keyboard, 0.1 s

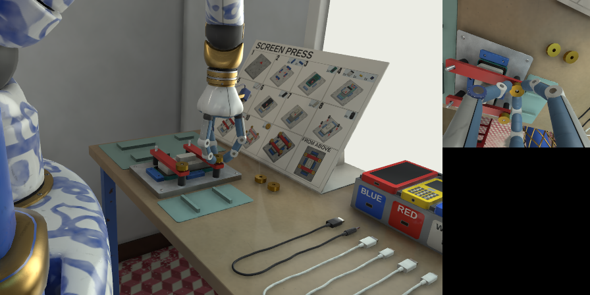R 10 300 762, 0 100 -1, 41 -1 -91, 19, tips 0 -16 146, 16 9 146, -15 10 146. Base. Camera 359, 2 35 94, 100 -6 0

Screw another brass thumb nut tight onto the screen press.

> x15 thumb 0 -3 2 index 4 2 3 middle -4 2 2
